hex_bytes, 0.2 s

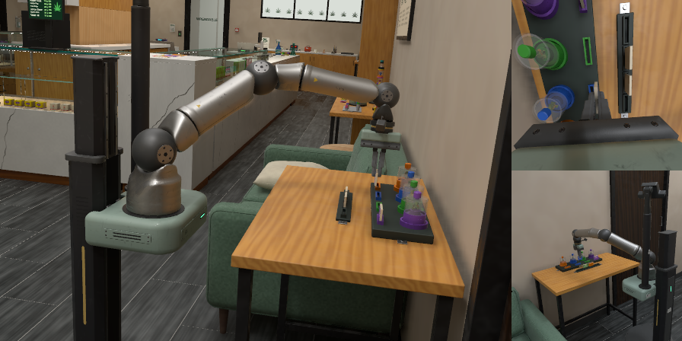R 377 382 1550, -2 100 -9, -98 -1 19, 5. Base. Camera 488, 1 25 97, 100 -6 0

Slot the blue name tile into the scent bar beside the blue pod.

72B783897800800800FFF800800800
